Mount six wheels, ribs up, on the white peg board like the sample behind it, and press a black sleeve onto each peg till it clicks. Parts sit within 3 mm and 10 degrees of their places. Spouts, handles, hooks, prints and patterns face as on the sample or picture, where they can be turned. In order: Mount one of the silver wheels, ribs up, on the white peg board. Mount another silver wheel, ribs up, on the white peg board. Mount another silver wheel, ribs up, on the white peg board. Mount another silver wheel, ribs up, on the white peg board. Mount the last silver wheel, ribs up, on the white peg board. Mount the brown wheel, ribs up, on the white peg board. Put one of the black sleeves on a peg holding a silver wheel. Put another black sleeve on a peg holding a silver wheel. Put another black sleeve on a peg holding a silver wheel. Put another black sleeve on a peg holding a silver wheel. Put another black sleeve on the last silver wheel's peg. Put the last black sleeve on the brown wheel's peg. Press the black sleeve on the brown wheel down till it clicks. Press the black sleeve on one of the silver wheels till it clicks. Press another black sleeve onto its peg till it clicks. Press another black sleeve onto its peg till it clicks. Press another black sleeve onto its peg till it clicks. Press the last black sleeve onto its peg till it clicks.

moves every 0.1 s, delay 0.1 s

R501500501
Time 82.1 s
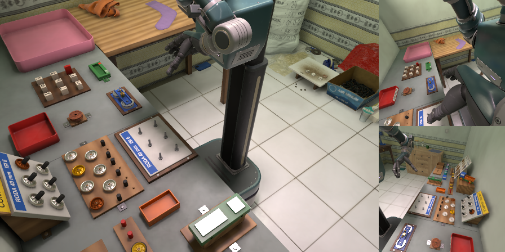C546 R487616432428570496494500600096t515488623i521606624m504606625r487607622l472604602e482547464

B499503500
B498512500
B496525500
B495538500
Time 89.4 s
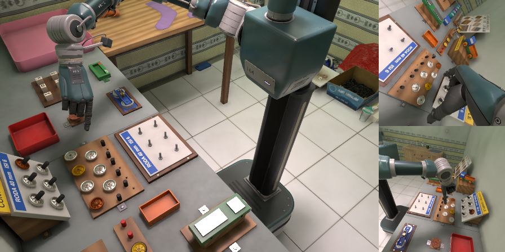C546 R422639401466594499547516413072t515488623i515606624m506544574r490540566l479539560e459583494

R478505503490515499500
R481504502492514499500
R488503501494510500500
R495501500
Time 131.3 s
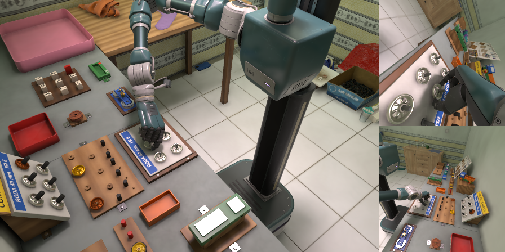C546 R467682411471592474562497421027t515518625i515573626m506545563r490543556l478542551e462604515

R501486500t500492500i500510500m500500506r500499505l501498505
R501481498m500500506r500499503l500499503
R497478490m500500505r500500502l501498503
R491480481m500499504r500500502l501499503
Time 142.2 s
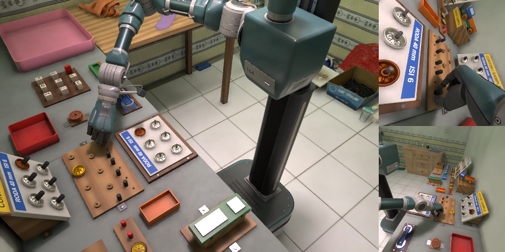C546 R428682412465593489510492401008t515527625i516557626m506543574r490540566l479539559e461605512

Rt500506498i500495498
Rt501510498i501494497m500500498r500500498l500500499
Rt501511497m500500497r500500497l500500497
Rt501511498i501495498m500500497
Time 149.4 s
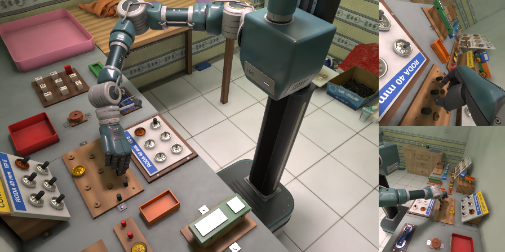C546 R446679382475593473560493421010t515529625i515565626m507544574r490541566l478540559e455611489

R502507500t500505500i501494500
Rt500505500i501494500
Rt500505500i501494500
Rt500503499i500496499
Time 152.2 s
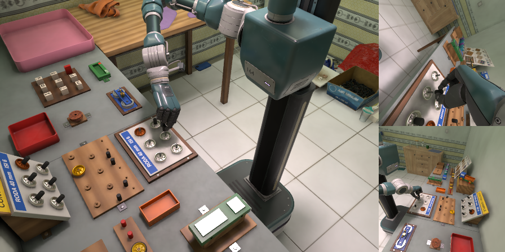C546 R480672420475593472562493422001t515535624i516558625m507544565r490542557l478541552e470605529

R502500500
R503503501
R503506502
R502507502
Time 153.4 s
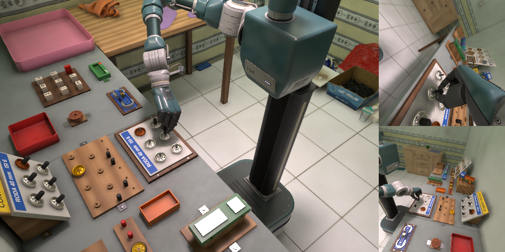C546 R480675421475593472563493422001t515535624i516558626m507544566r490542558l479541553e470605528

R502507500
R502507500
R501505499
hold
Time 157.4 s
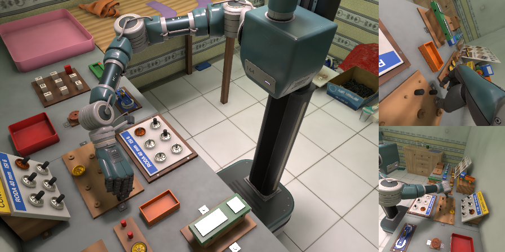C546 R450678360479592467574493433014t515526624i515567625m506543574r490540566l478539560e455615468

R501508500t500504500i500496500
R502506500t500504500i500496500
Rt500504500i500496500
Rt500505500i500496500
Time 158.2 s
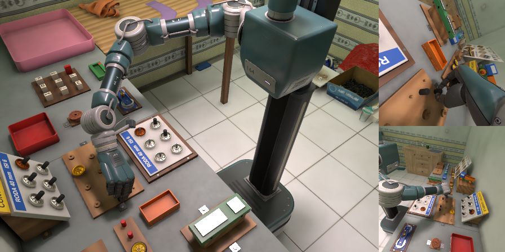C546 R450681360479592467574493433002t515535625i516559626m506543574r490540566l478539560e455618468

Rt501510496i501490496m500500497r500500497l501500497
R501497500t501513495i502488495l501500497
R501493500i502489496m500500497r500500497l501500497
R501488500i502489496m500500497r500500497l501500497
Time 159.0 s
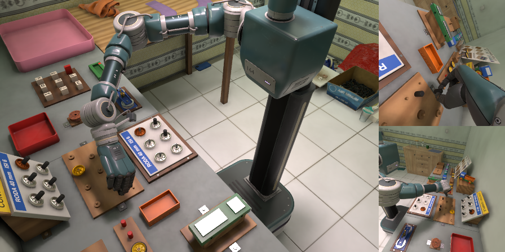C546 R452674363479592467574493433000t515536624i516558625m506544568r490540560l479539554e454614470

R535485539
R540490543i502488496m500500497l500501498
R541494544500499499500
R541497544m500501498r499501499l500501499
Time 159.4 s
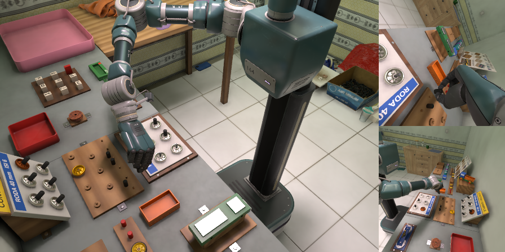C546 R466669379479592467574493433000t515536624i516558625m506544565r490541557l479540552e454606485

R541499545
R541501544501499500500
R539504543r500502499l500501499
R533508535500499500500e510499527
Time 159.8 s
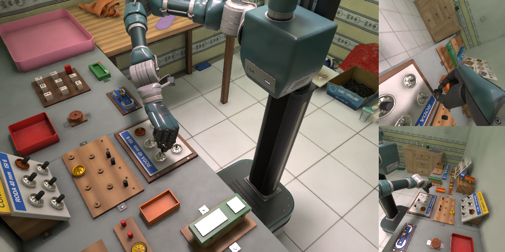C546 R482669397479592467575493434000t515536624i516558625m506545563r490542557l478541551e457602502

R524509525500499500500
R514507513
hold
hold
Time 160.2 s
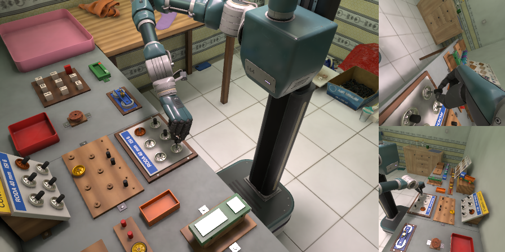C546 R490672406480592466576493435000t515536624i516558625m506545563r490543556l478542551e460602511

hold
R501502500
R500504501
R500506501
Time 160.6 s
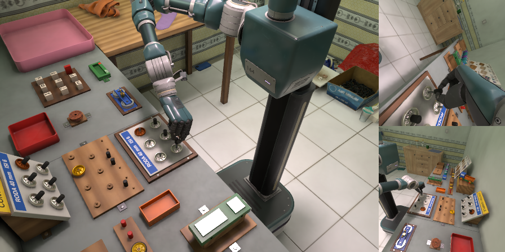C546 R490672406480592466576493435000t515536624i516558625m506545563r490543556l478542551e460602511

R501505500
R502505499
R502504499t502511497m500500499
hold
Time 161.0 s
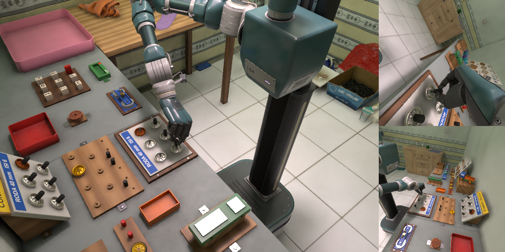C546 R489675406480592466576493435000t515536624i516558625m507545563r490543556l478542551e460603510

hold
hold
R502504500
R502507500
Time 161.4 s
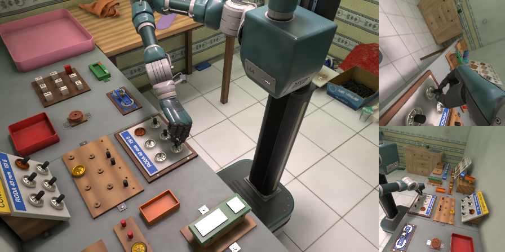C546 R489675406480592466576493435001t516536624i516558625m507545563r490543556l478542551e460604510

R501508500
R501505500
R501503500
hold
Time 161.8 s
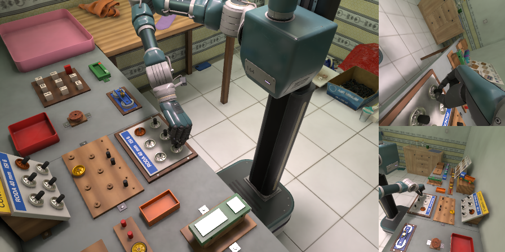C546 R489678406480592466576493435001t516536624i516558625m507545563r490543556l478542551e460605510

hold
R502500500t501509497i501491497
R502499500t500503499i500497499
Rt500499500i500501500
Rt500499500i500501500
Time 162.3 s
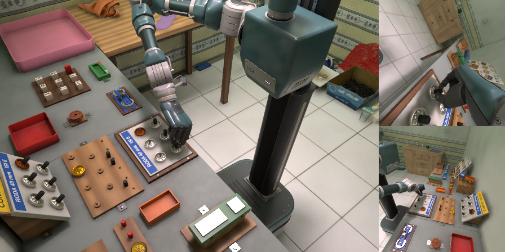C546 R489678407480592466576493435002t516535624i516559625m507545563r490543556l478542551e460605510

Rt500498500i500501500
R501499499t501498500i500502500
R501496499t501494500i500506500m500500502r500499501l500499501
R502492499t500489500i500511500r500500503l501497503
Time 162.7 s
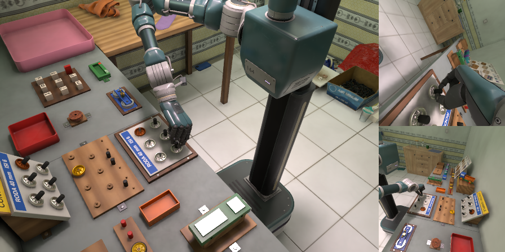C546 R489677407480592466576493435005t516533624i516561625m507545563r490543556l478542551e460605510

R502486499t499490500i499509500m500499507r500498506l500499504
R500481498i499506500m500500506r500499503l501498504
R495479493m500500506r500497504l501499505
R487481486501501500500m500500505r500498504e498490492
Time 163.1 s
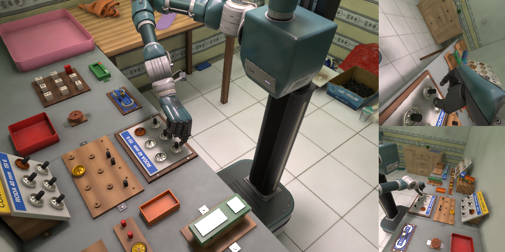C546 R489671406480592466576493435020t515522624i515571625m507544569r490541561l478539555e460603511

R477487476m500500502l500501503e494493482
R469493469500501500500m500500502r500500502l500500502e492499475
R466498465500502499500m500500502r500501502
R465502466
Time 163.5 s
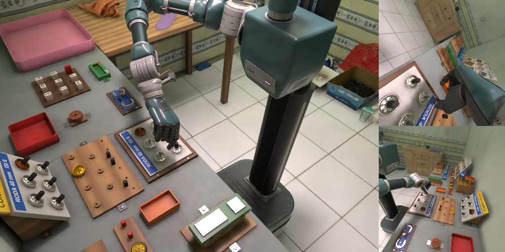C546 R478667396480592467575493434021t515522624i515572625m507544573r490540565l479539559e458600504

R465504466500502500500
R465506466
R466509466500502501500
R467512468
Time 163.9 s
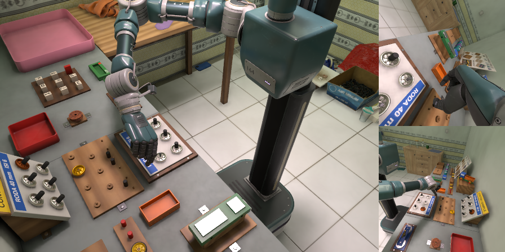C546 R463669382480593468573493432021t515522624i515572625m507544574r490540566l479539559e455604492

R474514474501501500500
R482513482500501500500
R492508491
R498503497
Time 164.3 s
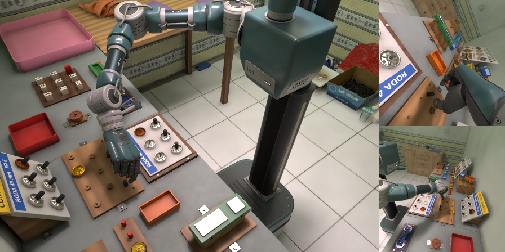C546 R453674372480593469572493431021t515522624i515572625m507544574r490540566l479539559e454610481

hold
hold
R501506500500501501500t500505500i500495500
R501512501
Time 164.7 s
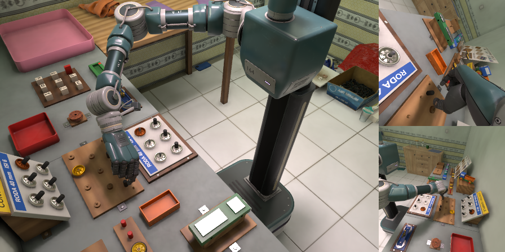C546 R453675372479593469572493431021t515522624i515572625m507544574r490540566l479539559e454611480

R501515501i500495500
R501513501t500504500i500495500
R501509500i500495500
R502506500t499504500i500495500
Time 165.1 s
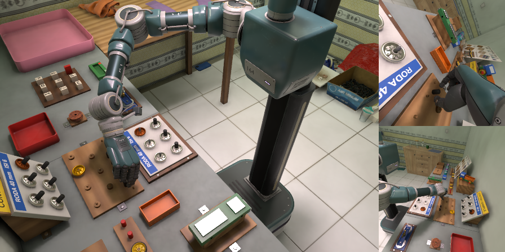C546 R453680372479593469571493430012t515528624i515565626m507544574r490540566l479539559e454613480

R502503500t499504500i500494500
Rt500504500i501494500
Rt500504500i501494500
Rt500504500i501494500
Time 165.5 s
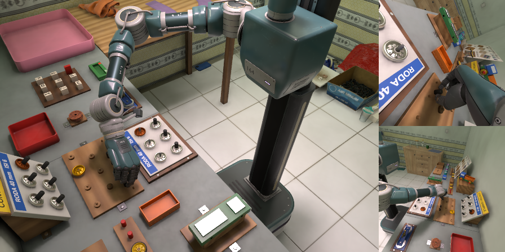C546 R453682372479593469571493430004t515532624i516558626m507544574r490540566l479539559e454614480

Rt500501500i500498499
Rt501505498i501494497m500500499r500500499l500501499
Rt502511496i502490495m500500497r500500497l501500498
R501497499t502513496i502488496l501500497
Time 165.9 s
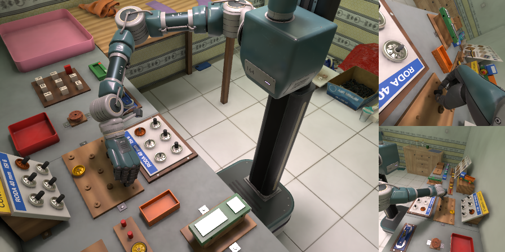C546 R453682372479593469572493430002t515533624i516556625m507544574r490540565l479539559e454614480

R501493499m500500497r500500497l501501497
R501488499m500500497r500500497l501500497
R503485501m500500497r500500497l500500498
R508479507m500500497r500500497l500500498
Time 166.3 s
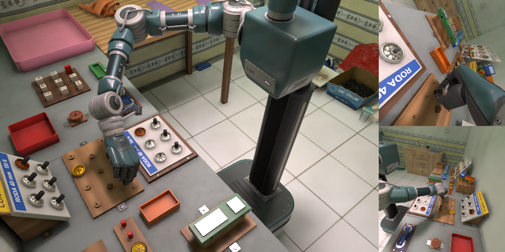C546 R453678372479593469572493430001t515534624i516556625m507544570r490540561l479539555e454613480

R515475515
R527477526m500500497r500501497l500501498
R537484535
R542491541m500500497l500501498
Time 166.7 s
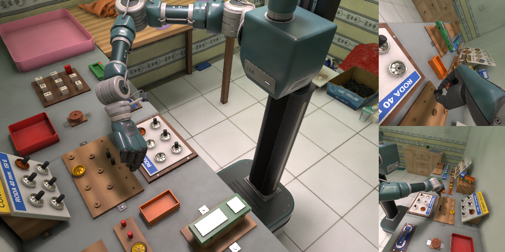C546 R460670380478593469572493430001t515534624i516556625m507544566r490541558l479540553e454606487

R542498540m500500497r499501498
R535506533e507493527
R525510523501499499500
R513508512m500501499r500502499l500501499
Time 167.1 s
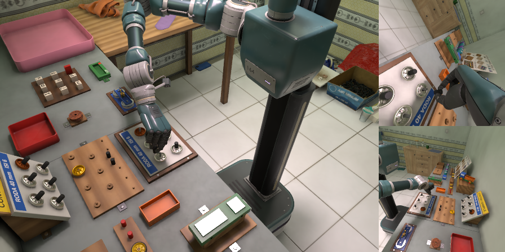C546 R475670395478592469572493430001t515534624i516556625m507544563r490542556l478541551e457601501

R506504504
hold
hold
R502502499
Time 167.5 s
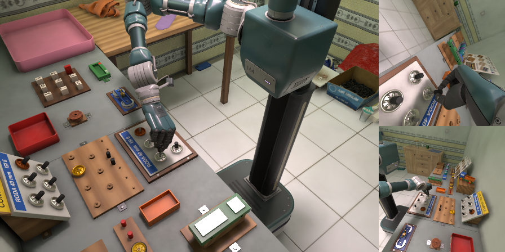C546 R477672397479593469572493431002t515534624i516556625m507545563r490543556l478542551e458601503

R502505499
R501507500
R501505500
R501504500
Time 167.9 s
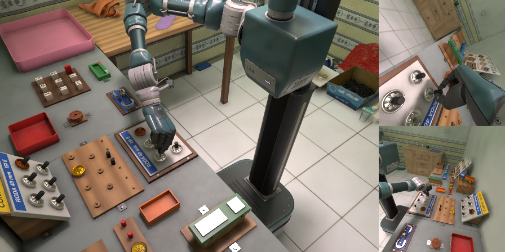C546 R477674397479593469572493431002t515534624i516556625m507545563r490543556l478542550e457602503

R502504499
hold
hold
R501500500
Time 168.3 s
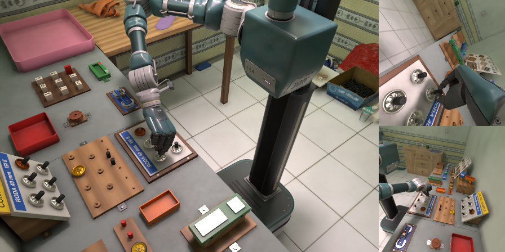C546 R477675397479593469572493431002t515534624i516556625m507545563r490543556l478542551e457603502

hold
hold
R502503500
R502507500
R502508500
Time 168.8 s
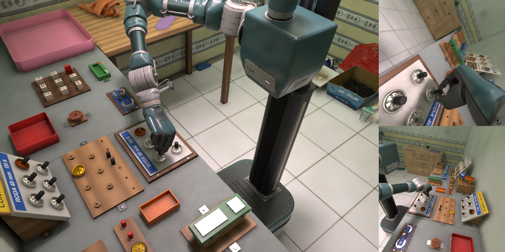C546 R477675397479593469572493431002t515534624i516556625m507545563r490543556l478542550e457603502

R501505499
hold
hold
hold
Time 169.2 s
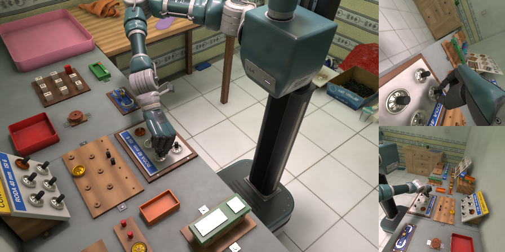C546 R477678397479593469572493431002t515534624i516556625m507545563r490543556l478542550e457604502

Rt501506498i501494498
R502499500t499500500i500499500
Rt500499500i500501500
Rt500499500i500502500
